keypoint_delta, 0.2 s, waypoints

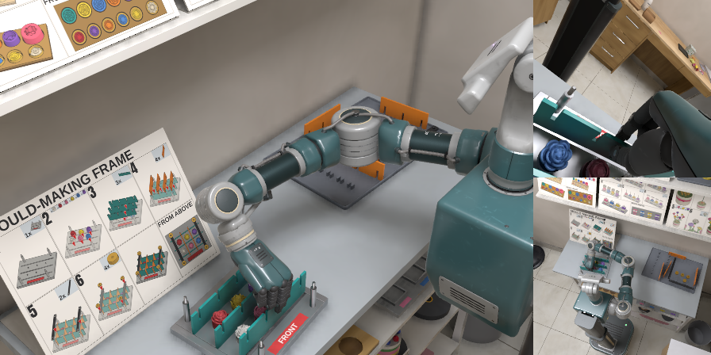R 9 958 855, 4 99 -10, 76 -9 -64, 0, tips 16 39 125, 16 55 126, 7 45 65, -10 42 58, -22 41 52. Base. Camera 1034, 0 61 79, 100 1 0

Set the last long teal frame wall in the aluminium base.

R500503499497501502504500496t502509497i502491497m500500500r500500500l501500500 B500500500
